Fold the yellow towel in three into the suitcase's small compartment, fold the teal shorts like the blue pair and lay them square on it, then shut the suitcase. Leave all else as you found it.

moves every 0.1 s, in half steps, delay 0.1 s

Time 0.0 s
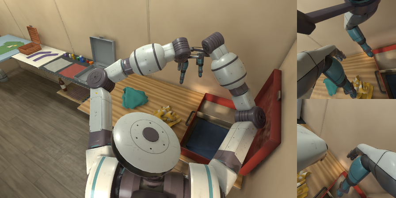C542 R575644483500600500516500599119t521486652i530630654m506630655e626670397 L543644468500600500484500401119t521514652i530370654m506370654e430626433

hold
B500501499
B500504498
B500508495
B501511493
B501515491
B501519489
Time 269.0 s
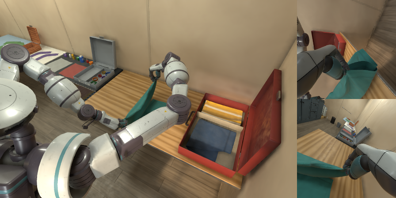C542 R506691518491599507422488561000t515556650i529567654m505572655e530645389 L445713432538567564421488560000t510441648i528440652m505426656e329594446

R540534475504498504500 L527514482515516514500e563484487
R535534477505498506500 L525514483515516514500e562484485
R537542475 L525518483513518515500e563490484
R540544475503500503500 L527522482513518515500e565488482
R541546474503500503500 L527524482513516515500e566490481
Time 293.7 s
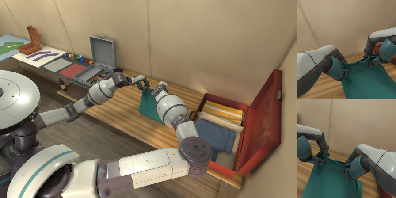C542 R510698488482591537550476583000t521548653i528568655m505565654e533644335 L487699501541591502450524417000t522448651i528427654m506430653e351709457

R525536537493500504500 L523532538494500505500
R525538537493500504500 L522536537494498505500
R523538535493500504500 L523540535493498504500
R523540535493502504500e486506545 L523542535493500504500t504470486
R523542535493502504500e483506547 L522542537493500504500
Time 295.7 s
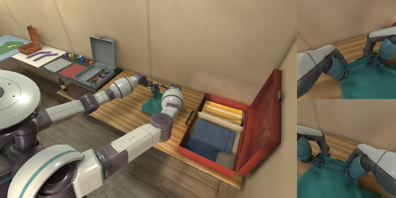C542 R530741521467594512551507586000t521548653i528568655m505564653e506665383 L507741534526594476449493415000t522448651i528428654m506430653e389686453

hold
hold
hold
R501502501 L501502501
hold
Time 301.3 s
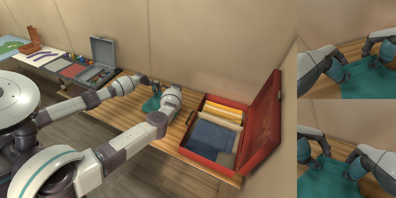C542 R533740526469594516551502586017t521539654i530576655m506576654e501666388 L510740539528594481448498414025t521465653i530420654m506420654e395677453

R500454500509500495500t500497500i500503500m500503500 L496454501509500495500t500504500i500496500m500496500e450518525
R492446491510500494500t500499500i500501500m500501500 L494446490509500492500t500501500i500498500m500498500e437530529
R487438477512500492500t500496500i500504500m500504500 L486438478512500492500t500505500i500495500m500495500e422540532
R481438466512500495500t500493500i500507500m500507500 L481438469510500494500t500507500i500493500m500493500e422538529
R485462474t500490500i500509500m500510500 L484462476506500495500t500510500i500491500m500491500e451522517
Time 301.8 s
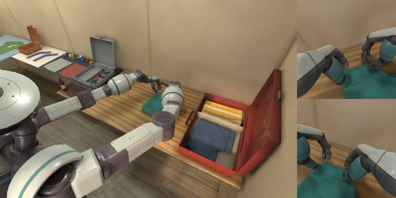C542 R532727524476594524551491585024t521536653i530580655m506580654e515656375 L508727537533594490449509415034t521469653i530415655m506414654e377685461

R494486490t500489500i500510500m500511500 L495488491t500508500i500493500m500493500e483506505
Rt501491500i500509500m500509500 Li500496500
R503508503500500500500
R501502501 Lm500499500
hold
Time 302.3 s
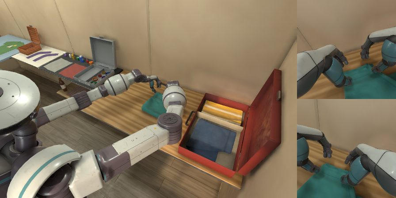C542 R530724522476593526551489585051t522523653i530594655m506594655e516654373 L507724535534593491449511415052t521478653i530406655m506406654e375686462

Rt500499500
hold
R500502500 L500500500
R499500499 L499500499
hold
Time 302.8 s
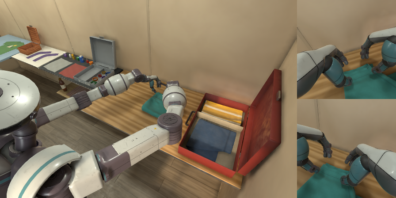C542 R530723522476593526551489585052t522522653i530594655m506594655e516654372 L507724535535593491449511415052t521478653i530406655m506406654e374686462

hold
hold
hold
R494498478502500496500i500501500m500501500 L490496482504500502500i500499500
R488492457503500492500t500499500 L477490465508500500500t501501500m500499500
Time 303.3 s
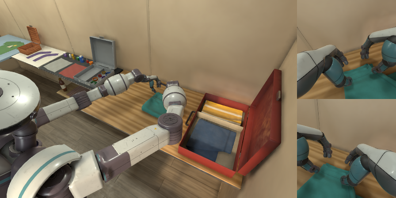C542 R530723520477594526551488585052t522522653i530594655m506594655e518653370 L506724534534594492449511415052t521478653i530406655m506406654e372687462

R486488445505500490500i500501500 L471486456510500499500i500499500
R481488445505500493500t500499500i500501500m500501500 L473484455510498499500i500499500m500499500
R483492448505502493500t500499500e529486442 L474490456510498499500t500501500
R486494448503502492500t500499500i500501500m500501500 L476494458510500499500t500501500i500499500m500499500
R484494450503500492500t500499500 L474492459510500502500
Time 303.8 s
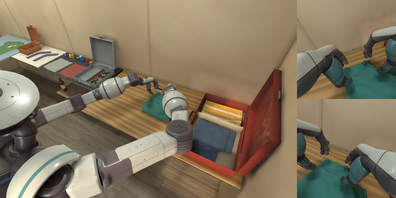C542 R526720505486594532551480583054t521521653i530595655m506596655e527649353 L499720522535594503450521416055t522479653i530405655m506404654e358696463

R484492450503500492500t500499500i500501500m500501500 L476490458510500502500t500501500i500499500m500499500e463514504
R485490447505500490500t500499500 L476488458510500499500t500501500e463512504
R485492447505500490500t500499500i500501500m500501500 L474490456510500499500t500502500i500499500m500499500
R483502445505500490500t500499500i500501500 L472502453510498499500i500499500
R483510442506502492500t500498500i500501500m500501500e513518440 L472510450511498501500i500498500m500499500
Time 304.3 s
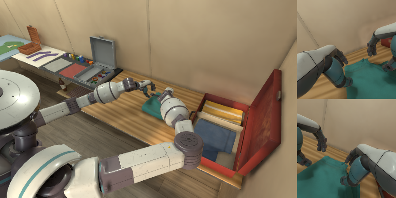C542 R523719491495593536549470582057t521520653i530597655m506597655e532652337 L492718510535593513451530418058t521481653i530403655m506403654e348702462

R485512441508502491500i500501500e511522440 L470514452513498499500t500501500m500499500
R485514441506500489500i500501500m500501500e509520441 L472510450514498498500t500501500m500499500
R485512441506500489500t500499500i500501500m500501500e506522441 L470514452513498499500m500499500
R485514441508502491500t500499500i500501500m500501500e505522442 L470514452511498498500t500502500i500499500m500499500
R485514441508502491500t500499500i500502500m500501500 L472512450511498498500m500499500
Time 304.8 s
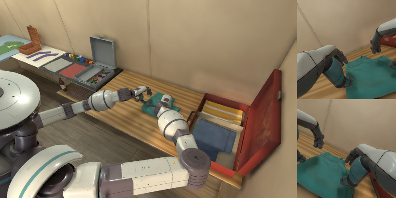C542 R519721475505590544547459578060t521518653i530598655m506598655e535658321 L484721496537590525453541422060t521482653i530402655m506402654e339710459

R483516442506502489500t500499500m500501500 L470516452513498499500i500499500m500499500e471524486
R486516454506502492500t500499500m500501500 L477516462510498499500i500499500m500499500e475518487
R488522465506500495500t500499500i500501500m500501500 L482522471507500499500t500501500i500498500m500498500e481520488
R490526474503500495500t500498500i500501500m500501500 L486528475507500499500e482522486
R490526477503502495500m500501500 L489524478507498499500m500499500
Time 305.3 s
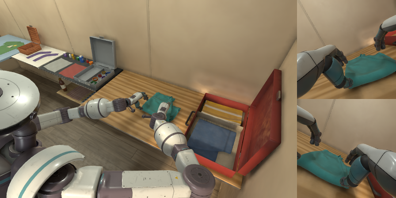C542 R516727463512587548545452575063t521516653i530600655m506600655e534664310 L478726486538586534455549425064t521484653i530400655m506400654e332717455

R495514486t500499500 L492512488
R498506494 L498506494
hold
hold
hold
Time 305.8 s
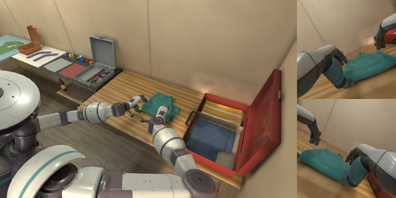C542 R516728461514586549545450574064t521516653i530600655m506600655e534665309 L477728485537586536456550426064t521484653i530399655m506399654e331718453

hold
R500504503497500503500 L501504501497500503500
R501508507493500504500i500501500m500501500 L502508506491500505500t500501500
R502510509490500504500 L504510507490500506500
R502510509490500506500 L504512507491500508500
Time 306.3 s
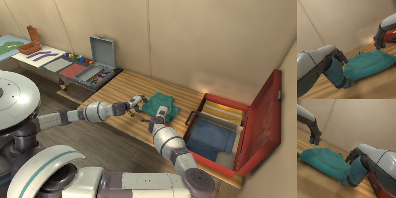C542 R516729462512588546546454576065t521515653i530600655m506601655e534664311 L477729485535588532454546424065t521484653i530399655m506399654e333717454

R501510507490500506500 L505512506493500507500
R501510507491500505500t500499500 L505508506491500505500t500501500i500499500m500499500
R501510507490500504500 L505508506490500506500
R504510507490500504500 L504510507491500508500
R505510509491500505500 L504510507493500507500
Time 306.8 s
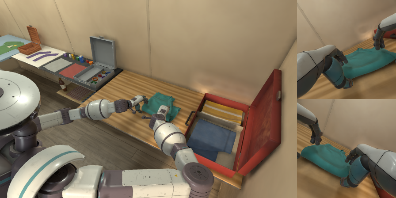C542 R516733464508592538548463580066t521515653i530601655m506601655e534662316 L478732487529592524452536420066t521485653i530399655m506399654e336715455

R501512507490500506500 L502512506491500505500e509488508
R500512506491500505500 L504514504491500505500
R503514503494500502500e501488516 L504516504493500504500
R503516503494502502500e499496514 L503520503496500504500
R503514503494502502500e499498511 L503518503497500503500
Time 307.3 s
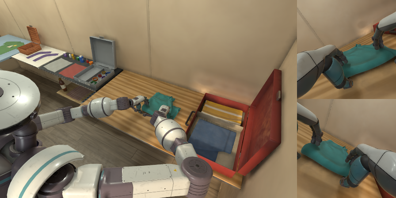C542 R516737465504595530550472582066t521515653i530601655m506601655e534660320 L479737488524595517450528418066t521485653i530399654m506399654e338714456

R501516501496500504500 L504518502494500502500
R501516501496500504500 L503520503494500502500
R503514503494500502500 L503518503496500504500
R503516503494500502500 L503520503496500504500
R503516503494500502500 L503520503494500502500
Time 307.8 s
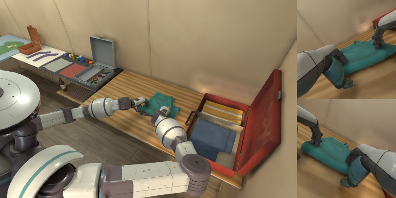C542 R517741466501597526550477583066t521515653i530601655m506601655e534660323 L480742488522597513450523417066t521485653i530399654m506399654e340714455

R501516501496500504500 L503518503494500502500
R501510501497500503500 L501510501
Lt501500500
L501510501
Rt501499500 Lt501501500
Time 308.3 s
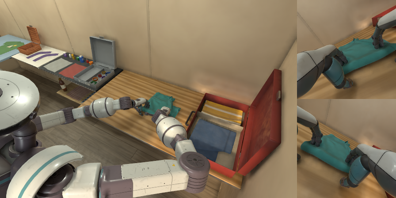C542 R517742466499597522551481584065t521515653i530601655m506601655e534660324 L480744489520597510449519416066t520485653i530399654m506398654e341714455

Rt501500500m500499500 Lt501500500
R500506503 L501504501i500501500m500501500
R500502503t500501500i500498500m500498500 L501502504t501498500i500502500m500502500
R501502504t501503500m500499500 L502500506m500501500
R504502504t501510499i500494499m500497499 L502502506t501490500i500506500m500503500
R504502504t501521498i500487499m500493499 L504502504t501479498i499513499m500506499
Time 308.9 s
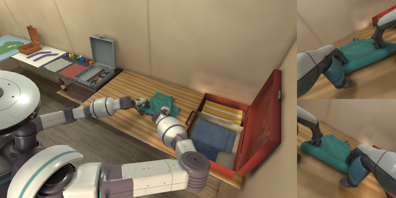C542 R517742466499597522551481584062t521517653i530599655m506599655e534660325 L480744489520597510449519416063t521483653i530401655m506400654e341714455

R501502504501500499500t501524496i500485498m500491498 L504500504501500499500t502476496i499515498m500509499
R501500504503500497500t502525494i499483497m500489498 L503500503503500497500t502475494i500518497m500511498
R501500504504500499500t499490502i500504501m500500501 L501502504t501487497i500511498m500509499
R503500503504500499500t499488504i500506502m500503502 L501502504504500499500t498518504i501491502m500500502
R503500503503500497500t498484504i500507502m500500502 L503500503504500499500t497524506i500488503m500499503
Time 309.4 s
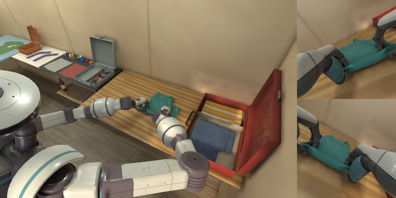C542 R518743468500597525551479584032t522535651i530586653m506591654e534661325 L481744491522597512450521416018t523455649i530420652m506413653e341715455

R503500503503500497500t500495501 L503500503503500497500t498522504
R502500506506500498500t500501500i500499500m500499500 L503500503503500497500t500502500i500501500m500501500
Rt500502500i500497500m500497500 L501502504503500497500t501496500i500505500m500502500
R503502503503500497500t500506499i500498499m500498499 L501504504506500498500t500493500i500503500m500503500
R504502504504500496500t501515497i500492499m500495499 L502502506506500498500t500495500i500505500m500503500e496500501
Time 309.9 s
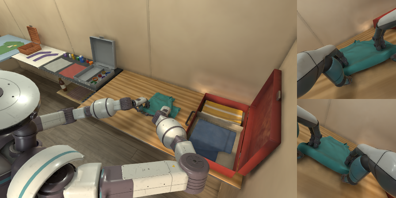C542 R519742469503596528550474583037t521530653i530587654m506588654e533663324 L482744492524596516450526417038t521472654i530412655m506414655e341716454

R501502504506500498500t502525493i500486496m500492497 L503502503504500496500t500493499i500506499m500503499e496500501
R503502503507500496500t503532488i500480494m500489496 L503502503506500495500t501484496i500512497m500506498e496502498
R503502503506500495500t503525490i500483495m500490497 L503502503507500496500t502474492i500517495m500509497
R503502503506500495500t502518493i500486496m500492498 L501502504507500496500t503469488i500520493m500512496
R501500504507500496500m500493499 L503502503506500495500t503477491i500516495m500510497
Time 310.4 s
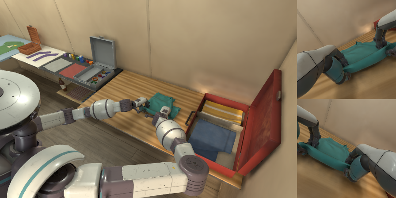C542 R519743470506594533549468581005t523551648i530576652m506579652e533666323 L482744493527594521451532419008t523452649i530426652m506422652e340716454

R501502501509500495500t502519492i499484495m501492498 L501502501509500495500t502480493i499516495m501508498
R501502501510500494500t502520492i499483495m501492498 L501502501509500495500t502479492i499517494m501508498
R503504503510500494500t502521492i500482494m500491498e498514494 L501504504510500494500t502478491i499519493m501510497
R504506504510500494500t502522491i500481493m500491497 L502504506510500494500t502477491m500511497
R502504506509500495500t502523490i500480493m500490497 L501506504509500495500t502477490i500521492m500511496
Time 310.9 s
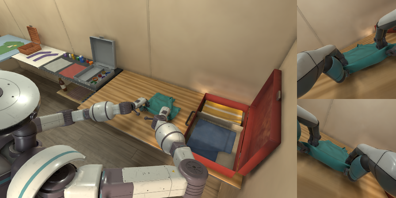C542 R520743471511590541547459578004t523552649i530576653m506576653e532670321 L483744494532590529453541422004t523450649i530426653m506425653e338719452

R503504503506500498500t502524490i499479493 L503506503507500496500t502476490m500511496
R504504504503500497500i499479492m501490496 L502506506t502475489i499522491m501512495
R504504504501500499500t502525489i499478492m501490496 L502506506
Rm501489496
hold
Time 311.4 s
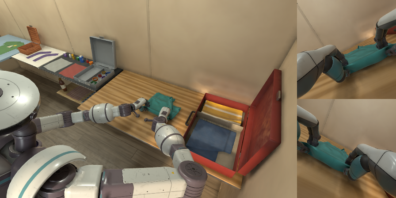C542 R520743472513588545546455576004t523552650i529576654m506575653e532672321 L484744495534588533454546424004t524450650i530426653m506426654e338720451

Rt502526488i500477491
hold
Rm500489495
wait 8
R504486507499500501500 L504486507499498501500
R508468512497500503500 L506470510496498501500
R508458512497500503500 L506460510494500502500i500523491e512474519
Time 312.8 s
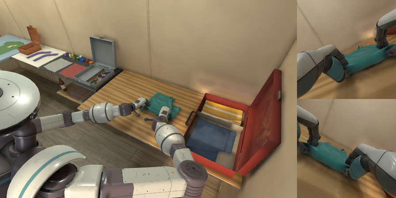C542 R521740473512589544546456577003t523551650i529576654m506574653e532670321 L484741496533589532454545423004t523450650i530426654m506426654e339718452

R506460510494500502500 L505460509e510472520
R508460515 L506458513497500503500
R509464516496500504500 L509464513496500504500t502473488m500512495
R509468516496500504500e505468517 L512464516494500502500
R510464518494500502500t503527488 L510464518494500502500
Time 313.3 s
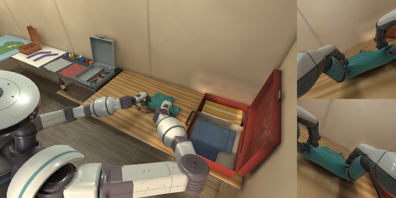C542 R523729477509591540547461579003t523551650i529576654m506574653e534662325 L487730500531591527453539421004t524451650i532427654m506427654e343712457

R510464518494500502500 L509464516496500504500
R512462516496502504500 L510464515496500504500i497523491e517470517
R510466515496502504500i500476491 L510466515494500502500
R510464518496500501500m501489496 L510464518494502502500
R512464519496500501500 L510464518t502472488m501512495
